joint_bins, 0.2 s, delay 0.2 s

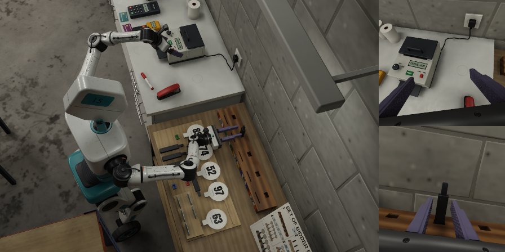R joints 80 24 -121 75 -13 -71 -52, 744 -226 108, 97 -23 -2, -23 -97 0, 42. L joints 112 47 -82 89 75 -90 -132, 619 292 361, 61 9 -79, 14 -99 0, 128. Torso joints 344. Base. Camera -86 -936 2058, 27 39 -88, 86 -51 4

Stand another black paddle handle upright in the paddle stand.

147 136 135 162 186 126 101 59 129 127 128 127 128 127 127 255 126 128 128 128
